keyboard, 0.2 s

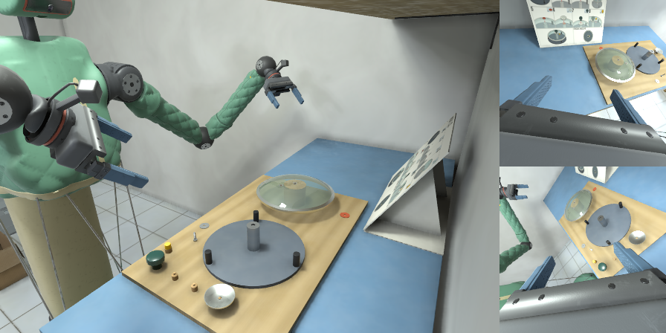R -216 188 494, 51 62 60, 45 41 -80, 110. L 151 240 1196, 40 61 -69, -87 1 -50, 110. Base. Camera 1325, -1 39 92, 100 3 0

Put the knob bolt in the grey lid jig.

B -28 42 -0.5
